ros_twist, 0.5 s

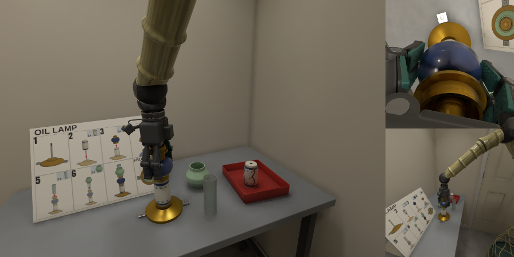R 839 -3 155, 1 0 -100, 82 -58 0, 80. Base. Camera 352 82 422, 88 -36 -30, -39 -92 -5

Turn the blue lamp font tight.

twist: {linear: {x: 0.001, y: 0.001, z: 0.000}, angular: {x: -0.01, y: 0.00, z: 0.29}}
gripper: {position: 0.093}
cmd_vel: {linear: {x: 0.000, y: 0.000}, angular: {z: 0.000}}
